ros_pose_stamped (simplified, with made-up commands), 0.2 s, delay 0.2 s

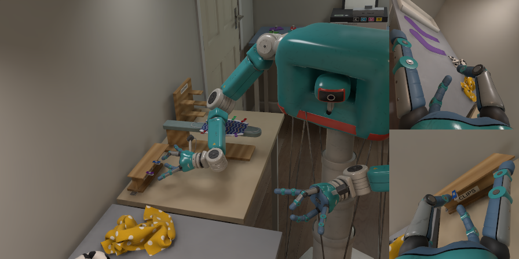R 449 -485 104, 42 -89 -16, -21 7 -97, 18, tips 0 -16 123, 92 0 112, 0 16 124, -95 0 110. L 535 159 245, 94 -34 -9, 8 -4 100, 18, tips 0 16 123, 95 0 110, 0 -16 123, -96 0 109. Base. Camera 1278 649 988, -58 -66 -48, -71 70 -10
right_pose: {position: {x: 0.4487, y: -0.4845, z: 0.1037}, orientation: {x: -0.227, y: 0.727, z: -0.642, w: 0.091}}
right_gripper: {position: 0.0182}
right_thumb: {thumb_x: 0.0000, thumb_y: -0.0157, thumb_z: 0.1233}
right_index: {index_x: 0.0920, index_y: 0.0000, index_z: 0.1122}
right_middle: {middle_x: 0.0000, middle_y: 0.0159, middle_z: 0.1236}
right_ring: {ring_x: -0.0950, ring_y: 0.0000, ring_z: 0.1097}
left_pose: {position: {x: 0.5351, y: 0.1590, z: 0.2452}, orientation: {x: 0.607, y: 0.421, z: 0.390, w: 0.550}}
left_gripper: {position: 0.0183}
left_thumb: {thumb_x: 0.0000, thumb_y: 0.0161, thumb_z: 0.1229}
left_index: {index_x: 0.0945, index_y: 0.0000, index_z: 0.1101}
left_middle: {middle_x: 0.0000, middle_y: -0.0156, middle_z: 0.1231}
left_ring: {ring_x: -0.0961, ring_y: 0.0000, ring_z: 0.1085}
base: {forward: 0.0000, left: 0.0000, turn_left: 0.000}

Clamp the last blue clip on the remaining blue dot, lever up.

right_pose: {position: {x: 0.4577, y: -0.5037, z: 0.0948}, orientation: {x: -0.227, y: 0.727, z: -0.642, w: 0.091}}
right_gripper: {position: 0.0179}
right_index: {index_x: 0.0959, index_y: 0.0000, index_z: 0.1083}
right_middle: {middle_x: 0.0000, middle_y: 0.0158, middle_z: 0.1236}
right_ring: {ring_x: -0.0970, ring_y: 0.0000, ring_z: 0.1077}
left_gripper: {position: 0.0184}
left_index: {index_x: 0.0967, index_y: 0.0000, index_z: 0.1079}
left_middle: {middle_x: 0.0000, middle_y: -0.0159, middle_z: 0.1227}
left_ring: {ring_x: -0.0962, ring_y: 0.0000, ring_z: 0.1084}
base: {forward: -0.0001, left: 0.0000, turn_left: 0.000}
